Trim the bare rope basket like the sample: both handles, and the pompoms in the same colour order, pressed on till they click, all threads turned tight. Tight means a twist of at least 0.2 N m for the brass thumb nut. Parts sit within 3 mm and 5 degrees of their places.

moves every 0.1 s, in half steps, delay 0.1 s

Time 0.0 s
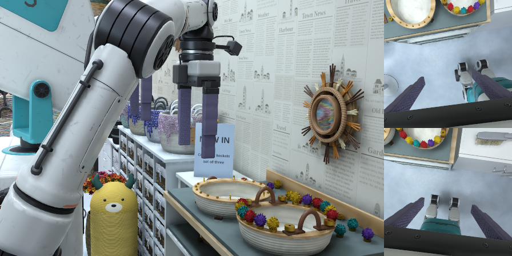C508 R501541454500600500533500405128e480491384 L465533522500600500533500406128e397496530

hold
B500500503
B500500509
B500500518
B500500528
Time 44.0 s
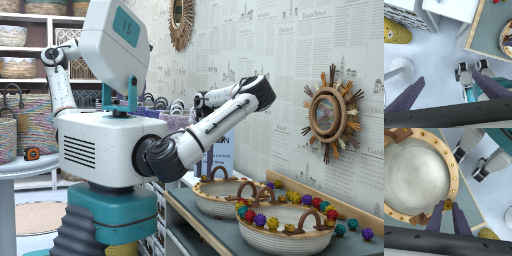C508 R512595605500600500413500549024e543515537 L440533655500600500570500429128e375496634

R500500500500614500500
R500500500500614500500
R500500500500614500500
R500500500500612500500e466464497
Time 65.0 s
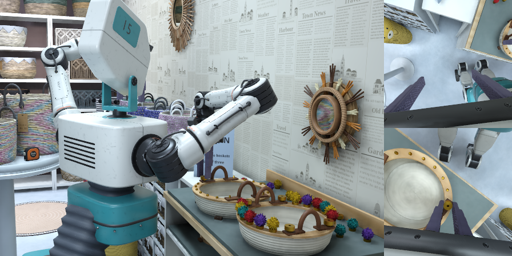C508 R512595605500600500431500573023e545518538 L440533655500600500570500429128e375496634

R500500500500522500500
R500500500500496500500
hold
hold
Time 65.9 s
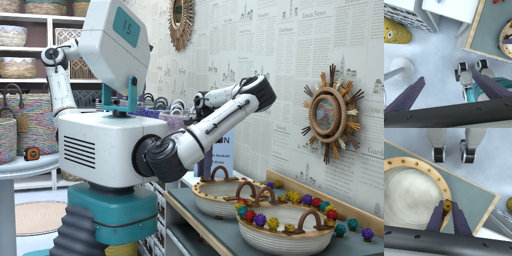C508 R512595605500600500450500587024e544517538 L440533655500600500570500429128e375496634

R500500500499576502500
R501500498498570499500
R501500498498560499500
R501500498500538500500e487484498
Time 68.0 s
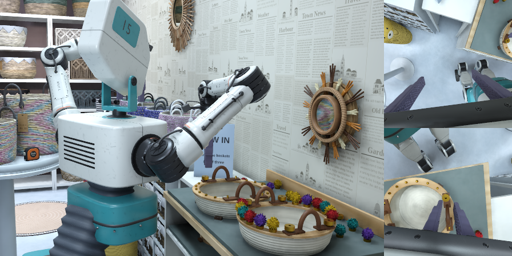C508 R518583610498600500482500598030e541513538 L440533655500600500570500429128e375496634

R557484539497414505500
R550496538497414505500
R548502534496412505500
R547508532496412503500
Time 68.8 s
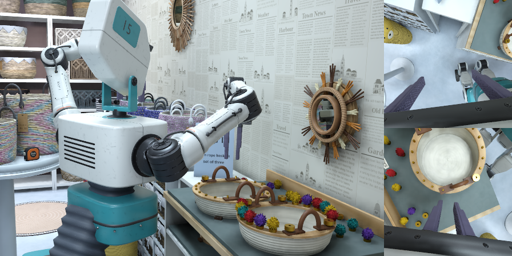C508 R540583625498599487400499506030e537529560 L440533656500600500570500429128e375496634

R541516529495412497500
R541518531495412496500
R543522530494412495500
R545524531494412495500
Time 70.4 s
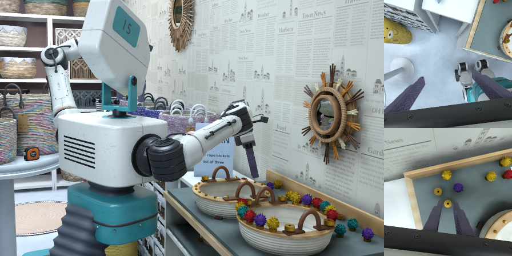C508 R563605641526597499497500400030e535541568 L440533655500600500570500429128e375496634

R500538500
R500532500
R500524500
R499516502
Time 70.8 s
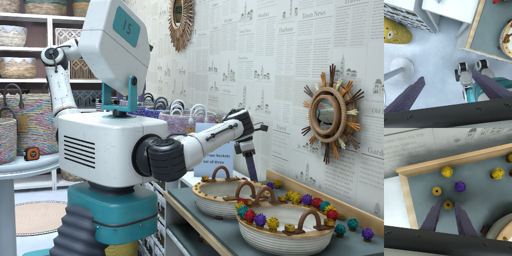C508 R563612641526597499497499400037e536544568 L440533655500600500570500429128e375496634

R500510500
hold
R500502500
hold
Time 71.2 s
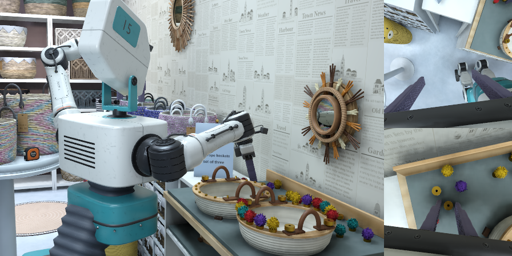C508 R563613641526597499497500400037e536545568 L440533655500600500570500429128e375496634

hold
R500498500500500500463
hold
hold
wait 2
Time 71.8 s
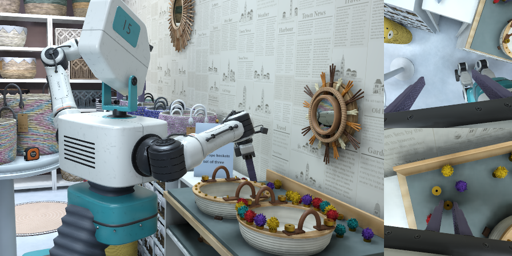C508 R563613641526597499497500400023e536545568 L440533655500600500570500429128e375496634

hold
R498496499
R495474496
R492446489500498500500
R481426475502486501500
R468418460500472500500
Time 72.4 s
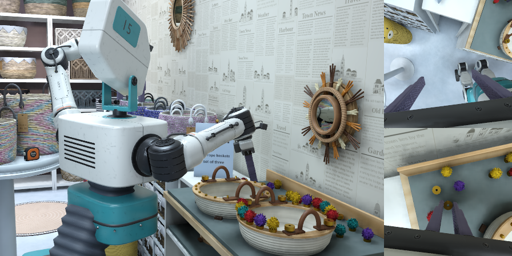C508 R561605640526597500499500400023e538538563 L440533656500600500570500429128e375496634

R459422447500460500500
R450432438499454502500
R444442432499452502500
R443454430497454501500
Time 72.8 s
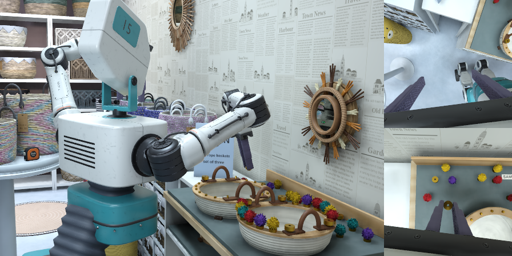C508 R551589627525596509530501405023e547527545 L440533655500600500570500429128e375496634

R447474436497462501500e518480435
R455496447497472501500e514490449
R474522467497486501500e511504472
R492536489
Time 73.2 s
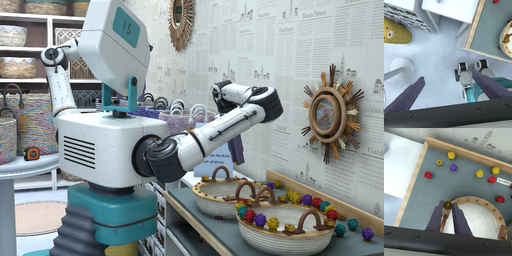C508 R541585614523596515553500415023e550525534 L440533655500600500570500429128e375496634

R500528500
R499510502499500502500
hold
hold
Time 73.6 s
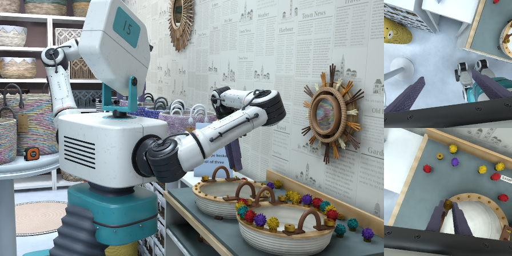C508 R541589614522597514554500416023e551527534 L440533655500600500570500429128e375496634

R501510498
R500520496
R501520498
R500516500
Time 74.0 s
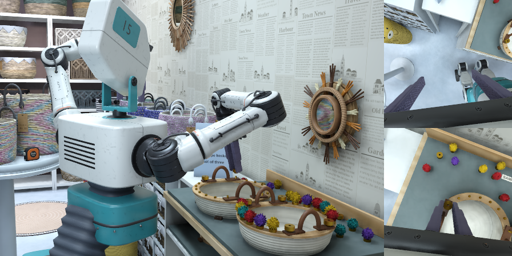C508 R541592614522597514554500416023e552528534 L440533655500600500570500429128e375496634

R500514500
R500512500
R500508500
R500508500500506500500
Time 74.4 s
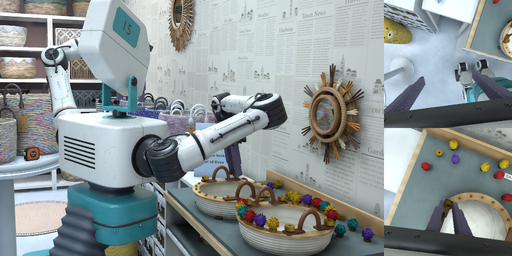C508 R541594614522597514554500416023e552529534 L440533655500600500570500429128e375496634

R500508500500532500500
R500508500500560500500
R500506500500574500500
R501506498500576500500e476486540
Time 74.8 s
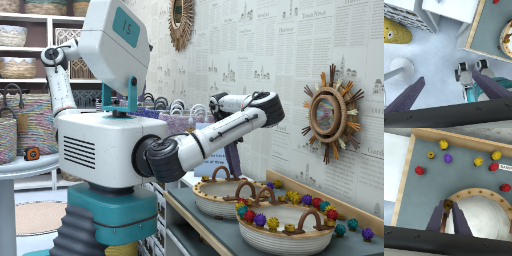C508 R541594614525597507525500403023e549527540 L440533655500600500570500429128e375496634

R501504498500576500500
R501502498500572500500
R500502500500546500500
hold
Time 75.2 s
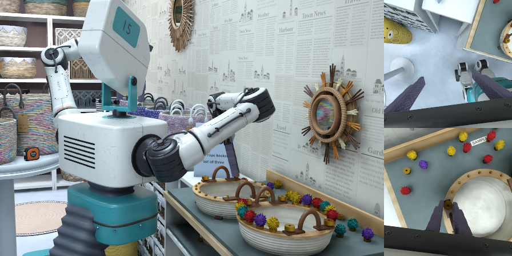C508 R541594614525597493472500404023e545526547 L440533656500600500570500429128e375496634

hold
hold
R501504498499500502510
R499504497499496502507
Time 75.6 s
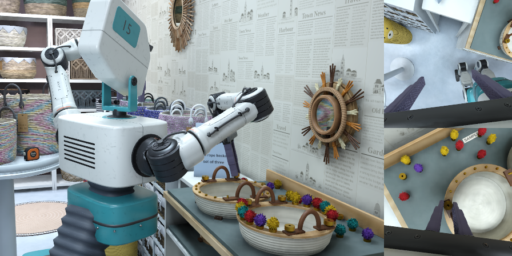C508 R541594614525597492470500405023e545526547 L440533655500600500570500429128e375496634

R501504498501476507500
R501504498502454514500
R500502500500444518500
R499498502500444518500
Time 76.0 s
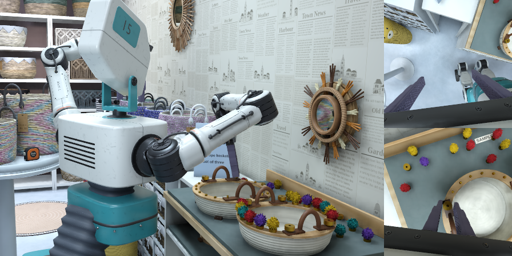C508 R541595613517598499498499400030e549529542 L440533655500600500570500429128e375496634

R499498502498444517500
R500500500497444516500e510512489
R500500500495444515500
R500500500495440515500
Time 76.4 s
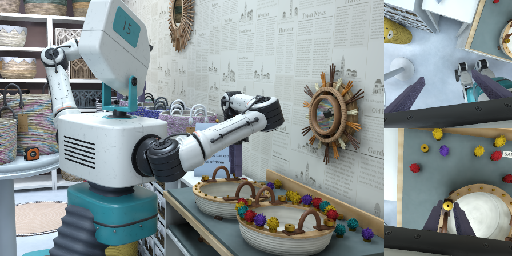C508 R541595614504600501541499409030e552532539 L440533655500600500570500429128e375496634

R500500500496420509500
R500500500499406502500
R499498502500436500500
R500500500498478499500
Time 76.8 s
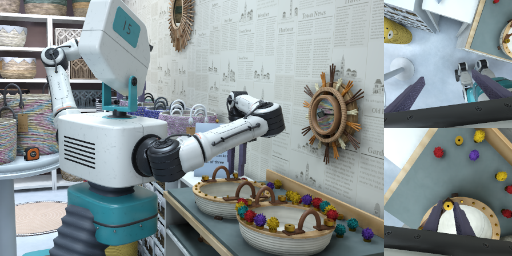C508 R540595614499600500583501445030e553536540 L440533655500600500570500429128e375496634

hold
hold
R500500500500500500470
hold
hold
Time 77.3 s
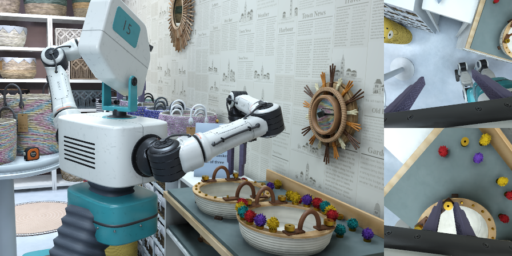C508 R541595614500600500584500446024e553536540 L440533655500600500570500429128e375496634

hold
R500500500500508500500
R500500500500548500500
R500500500500592500500e495484496
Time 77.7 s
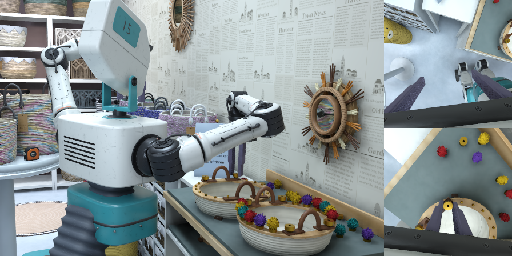C508 R541595614500600500574500433024e552535540 L440533655500600500570500429128e375496634

R500500500500610500500
R500500500500612500500
R500500500500614500500
R500500500500614500500e495482497
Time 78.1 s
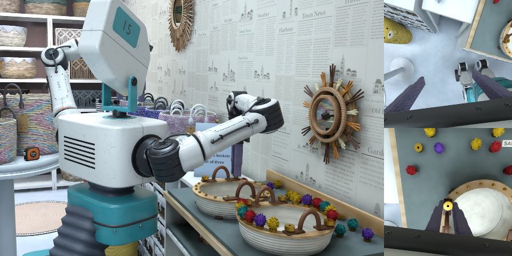C508 R541595614500600500498500400024e551532540 L440533655500600500570500429128e375496634

R500500500500614500500
R500500500500608500500
R500500500500580500500
R500500500500552500500
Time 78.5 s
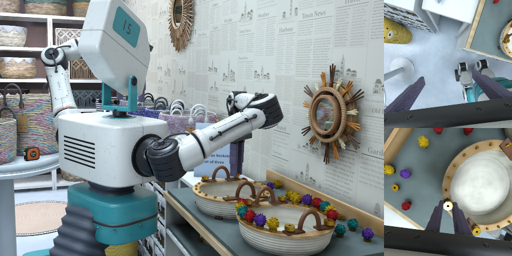C508 R541595614500600500430500429024e550529539 L440533655500600500570500429128e375496634

R500500500500542500500
R500500500500538500500e494488499
R500500500500536500500
R500500500500542500500
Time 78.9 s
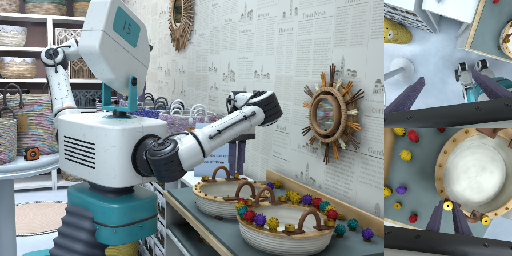C508 R541595614500600500412500453024e549527539 L440533655500600500570500429128e375496634

R500500500500570500500
R500500500500594500500
R500500500500578500500
R500500500500552500500
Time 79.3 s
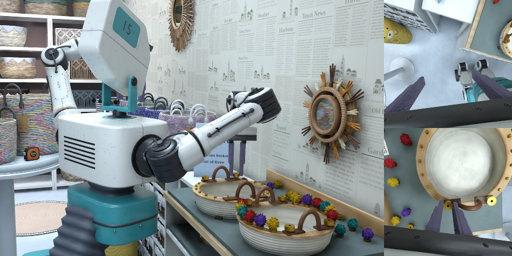C508 R541595614500600500400500508024e548525539 L440533655500600500570500429128e375496634

R500500500500540500500e493488501
R500500500500538500500
R500500500500538500500
R500500500500542500500
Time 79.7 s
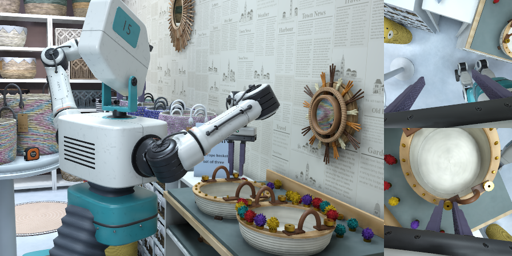C508 R541595614500600500408500538024e547523539 L440533655500600500570500429128e375496634

R500500500500570500500
R500500500499592502500
R500500500499578502500
R500500500500552500500e490484502
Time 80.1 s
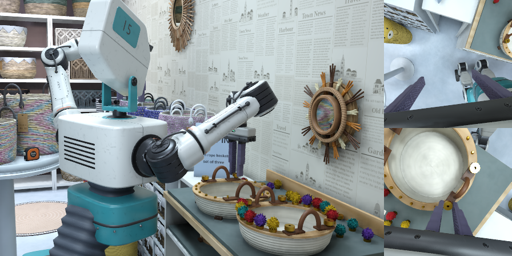C508 R541595614500600500442500582024e545520539 L440533655500600500570500429128e375496634

R500500500500540500500
R500500500500538500500
R500500500500538500500
R500500500500542500500
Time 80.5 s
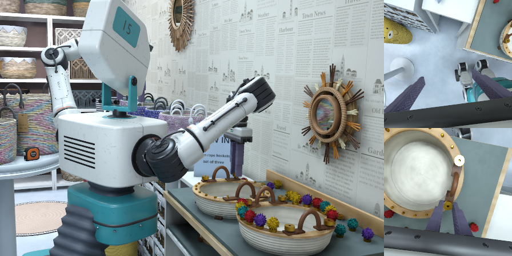C508 R541595614500600500470500595024e544518539 L440533655500600500570500429128e375496634

R500500500500570500500
R500500500500598500500
R500500500500610500500
R500500500500604500500e489488504
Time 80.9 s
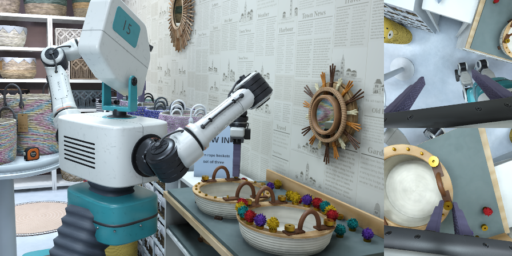C508 R541595614500600500536500593024e541514540 L440533655500600500570500429128e375496634

R500500500500566500500
hold
hold
hold
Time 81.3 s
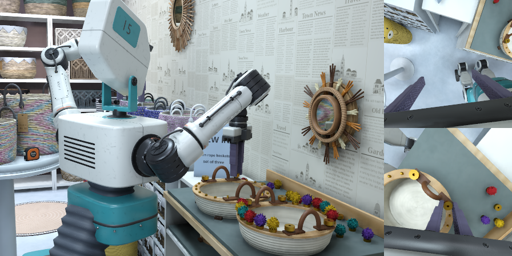C508 R541595614500600500561500579024e540513540 L440533655500600500570500429128e375496634

R500500500500500500510
R500500500500500500507
hold
hold
R500500500500474500500
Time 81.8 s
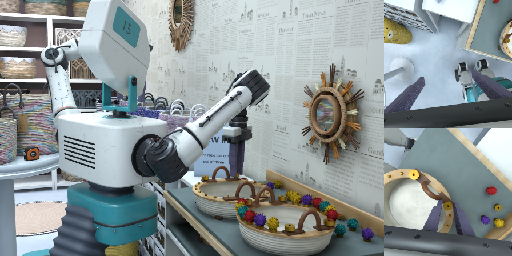C508 R541595614500600500561500579031e540513540 L440533655500600500570500429128e375496634

R500500500500428500500
R500500500500396500500
R500500500500388500500
R500494500500388500500
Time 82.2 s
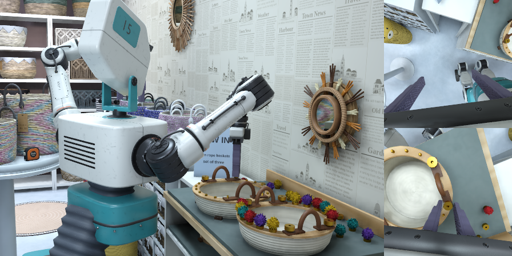C508 R541595614500600500497500600031e544518539 L440533655500600500570500429128e375496634

R500486500500386500500
R500482500500386500500
R500482500500386500500e507510499
R500486500500386500500e507512499
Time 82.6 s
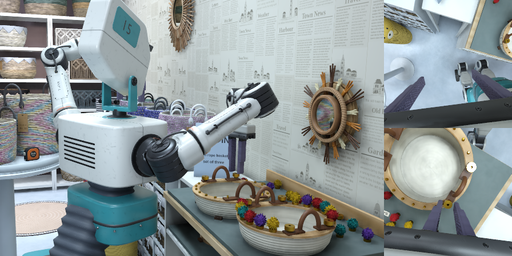C508 R541591614500600500421500562031e547522539 L440533655500600500570500429128e375496634

R499494502500388500500e509516500
R502500501500388500500
R502500501502386501500
R500500500500386500500
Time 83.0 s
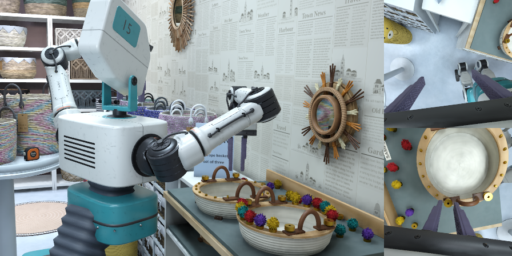C508 R541590614500600500402500480031e549526539 L440533655500600500570500429128e375496634

R500500500500386500500
R500500500500386500500e504512502
R500500500500388500500
R500504500500388500500
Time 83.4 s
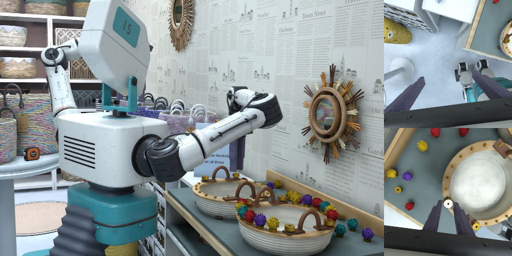C508 R541590614500600500453500412031e550530540 L440533655500600500570500429128e375496634

R500512500500386500500
R500518500500386500500
R498520499500386500500e506518501
R500516500500386500500e504512500
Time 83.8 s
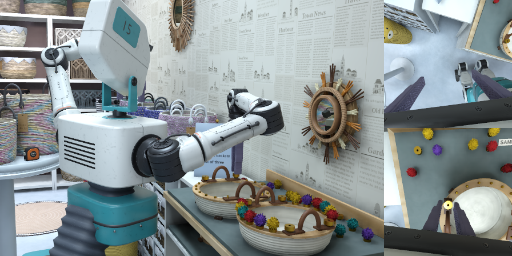C508 R541594614500600500537500407031e552535540 L440533655500600500570500429128e375496634

R500508500500386500500
R500502500500412500500
R500500500500460500500
hold
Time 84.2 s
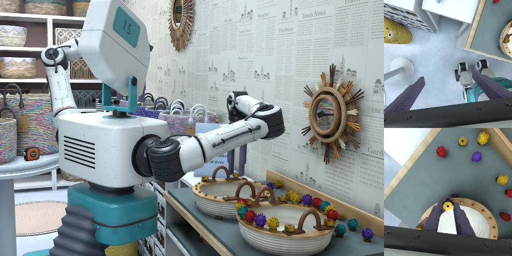C508 R541595614500600500584500446031e553537540 L440533655500600500570500429128e375496634

R500500500500500500500
hold
R500500500500500500469
hold
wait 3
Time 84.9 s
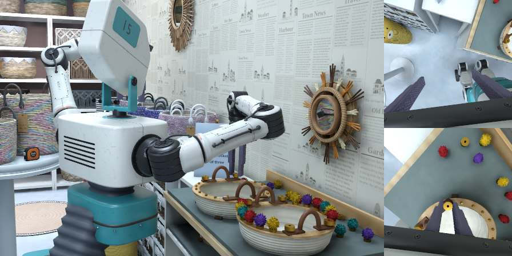C508 R541595614500600500584500446024e553537540 L440533655500600500570500429128e375496634

hold
R500500500500526500500
R500500500500572500500
R500500500500604500500
R500500500500612500500e495480497
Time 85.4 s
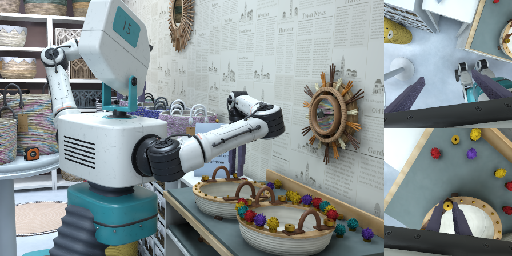C508 R541595614500600500559500420024e553536540 L440533655500600500570500429128e375496634

R500500500500614500500
R499500502500614500500
R499500502500614500500
R499500502500614500500
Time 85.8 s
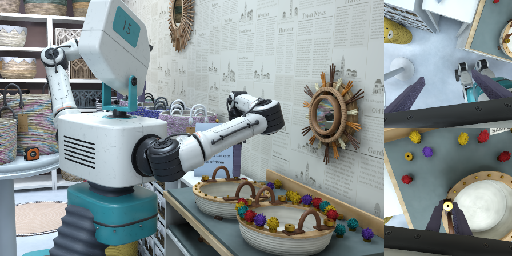C508 R541595614500600500477500403024e552533539 L440533655500600500570500429128e375496634

R500500500500612500500
R500500500499612502500e491480500
R499500502499614502500
R499500502500614500500
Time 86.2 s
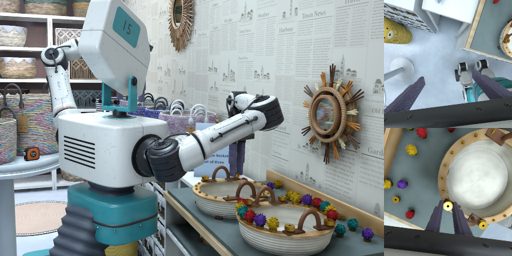C508 R541595614500600500411500455024e550529539 L440533655500600500570500429128e375496634

R500500500500614500500
R500500500500614500500
R500500500500614500500e488476501
R500500500500614500500
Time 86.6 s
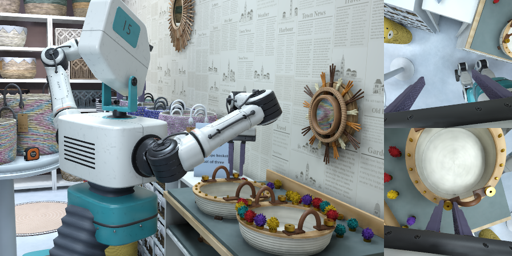C508 R541595614500600500408500540024e548525539 L440533655500600500570500429128e375496634

R502500501500614500500
R502500501500614500500
R502500501500614500500e484476501
R500500500500614500500
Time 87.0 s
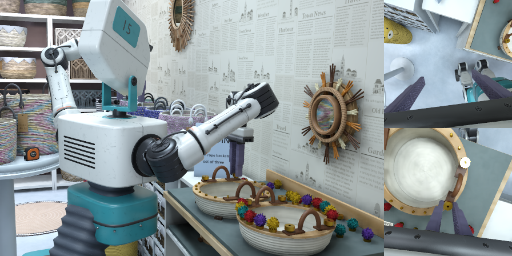C508 R541595614500600500472500596024e545520539 L440533655500600500570500429128e375496634

R500500500500614500500
R500500500500612500500
R500500500500588500500
R500498500500542500500
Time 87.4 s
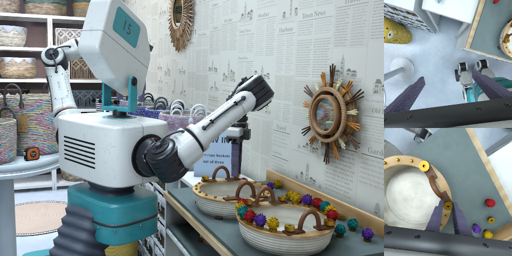C508 R541595614500600500553500585024e542516540 L440533655500600500570500429128e375496634

hold
hold
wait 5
R500498500500500500510
R501498498500500500507
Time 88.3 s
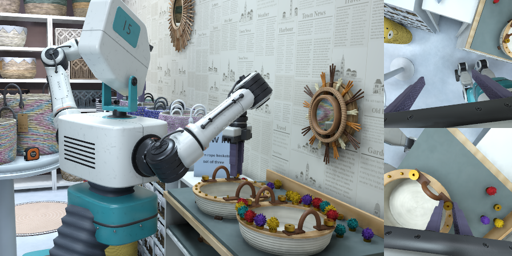C508 R541595614500600500561500579024e542515540 L440533655500600500570500429128e375496634

hold
R499498497
hold
R500500500
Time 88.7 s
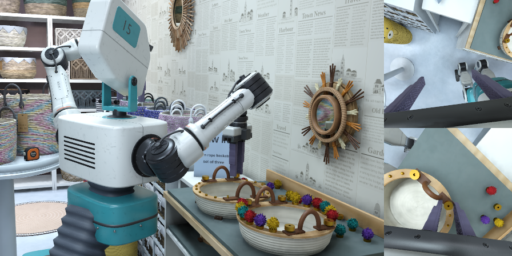C508 R541595614500600500561500579031e542515539 L440533655500600500570500429128e375496634

R500500500500474500500
R500500500500428500500
R500500500500396500500e513518500
R502500501500388500500
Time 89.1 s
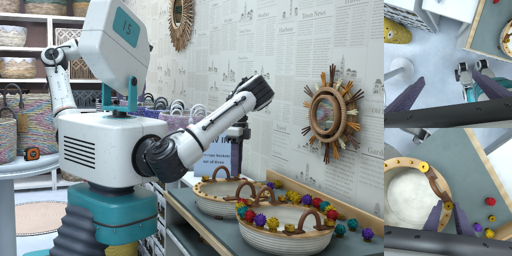C508 R541595614500600500518500598031e544518539 L440533655500600500570500429128e375496634

R500496500500388500500
R499488502500386500500
R501482503500386500500
R502482501500386500500e507510499
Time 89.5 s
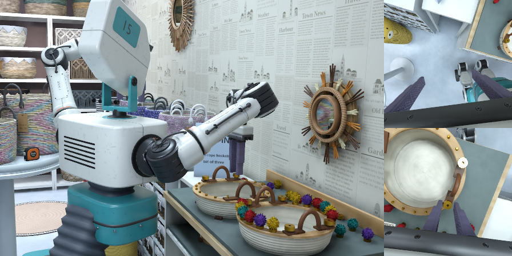C508 R541592614500600500437500577031e547523539 L440533655500600500570500429128e375496634

R500486500500386500500
R500494500500388500500
R500500500500388500500
R500500500500386500500
